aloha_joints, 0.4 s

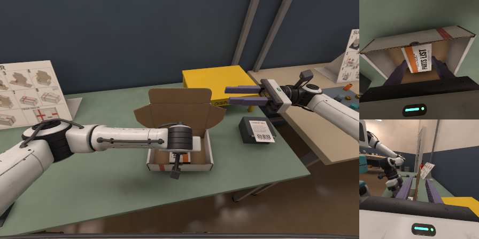R joints 53 52 -59 68 161 -78 82, 515 -174 271, 1 100 0, 100 -1 -2, 45. L joints 62 14 -90 106 38 -91 91, 432 -2 53, 40 0 -91, 0 100 0, 84. Torso joints 394. Base. Head 0 50. Camera 147 0 578, 64 0 -76, 0 -100 0
[1.082, 0.253, -1.573, 1.857, 0.666, -1.594, 1.589, 0.66, 0.920, 0.905, -1.038, 1.190, 2.817, -1.358, 1.438, 0.35, 0.394, 0.000, 0.000, 0.000, -0.001, 0.870]

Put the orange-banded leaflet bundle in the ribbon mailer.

[1.076, 0.253, -1.577, 1.855, 0.659, -1.588, 1.590, 0.83, 0.920, 0.905, -1.038, 1.190, 2.818, -1.358, 1.438, 0.35, 0.394, 0.000, 0.000, 0.000, -0.003, 0.869]
